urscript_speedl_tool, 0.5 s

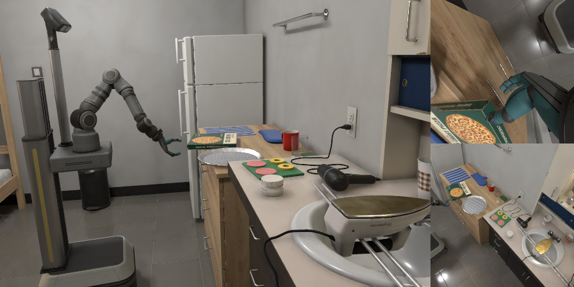R -208 472 1853, 92 15 35, -14 99 -4, 55, tips 13 6 104, 18 73 105, 3 73 105. Base. Camera 493, -1 24 97, 100 3 0

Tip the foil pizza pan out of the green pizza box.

speedl(in_tool([0.066, 0.000, 0.050, 0.23, -0.65, -0.04]), a=5)
rq_move(81)
set_thumb([0.000, 0.000, 0.000])
set_index([0.000, 0.000, 0.000])
set_middle([0.000, 0.000, 0.000])
set_base([0.000, 0.000, 0.000])
